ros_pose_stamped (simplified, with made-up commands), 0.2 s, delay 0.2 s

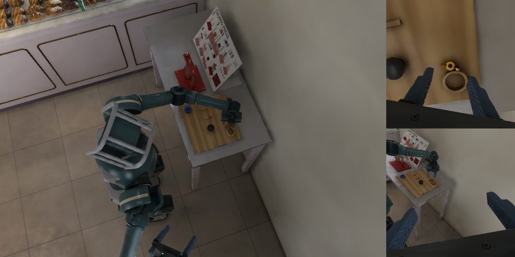R 176 -397 545, 69 60 -40, 72 -55 43, 110. L 596 157 64, -1 0 -100, 94 -35 -1, 54. Base. Camera 193 -478 1819, 10 35 -93, 97 -26 1
right_pose: {position: {x: 0.1758, y: -0.3974, z: 0.5451}, orientation: {x: -0.692, y: -0.472, z: -0.542, w: 0.061}}
right_gripper: {position: 0.1100}
left_pose: {position: {x: 0.5965, y: 0.1565, z: 0.0637}, orientation: {x: -0.820, y: -0.572, z: 0.003, w: 0.002}}
left_gripper: {position: 0.0538}
base: {forward: 0.0000, left: 0.0000, turn_left: 0.000}

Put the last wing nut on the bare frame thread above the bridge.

right_pose: {position: {x: 0.1758, y: -0.3975, z: 0.5449}, orientation: {x: -0.692, y: -0.472, z: -0.542, w: 0.061}}
left_pose: {position: {x: 0.5966, y: 0.1578, z: 0.0522}, orientation: {x: -0.820, y: -0.573, z: 0.000, w: -0.002}}
base: {forward: -0.0001, left: 0.0002, turn_left: 0.000}
